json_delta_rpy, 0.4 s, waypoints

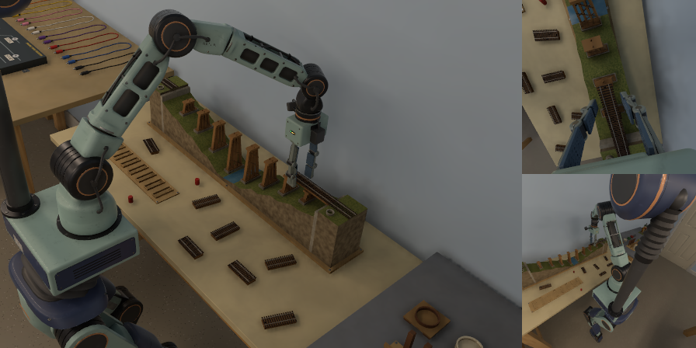R 553 -178 171, 0 0 -100, 100 1 0, 52. Base. Camera -370 -1013 1112, 54 58 -61, 76 -65 6

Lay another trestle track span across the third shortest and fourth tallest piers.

{"arm": {"position": {"x": -24.7, "y": -5.9, "z": 27.8}}, "base": {"forward": -0.1, "left": 0.1, "turn_left": 0.0}}
